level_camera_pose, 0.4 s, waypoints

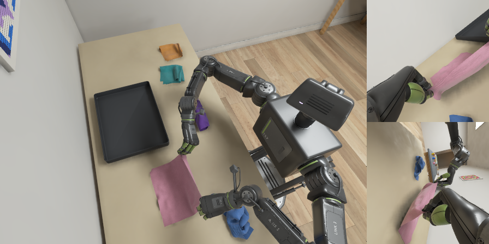R 7 938 415, -46 76 -47, 57 -15 -81, 0, tips 13 40 125, 22 49 125, 4 47 126, -13 47 122, -27 49 110. L 83 932 181, -24 97 3, 95 23 20, 0, tips 15 -39 125, 20 -50 125, 3 -47 125, -13 -47 122, -28 -49 109. Base. Camera 1835, 0 85 52, 100 0 0
R502734354454576453557485419000t500500500i500500500m500500500r500500500l500500500 L521733295476597503595523520000t500500500i500500500m500500500r500500500l500500500 B500500500

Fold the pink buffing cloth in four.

R503736355455576454556484419000t504520492i498489496m501494497 L522735295478597503596521519000t503480492i499512496m501505498
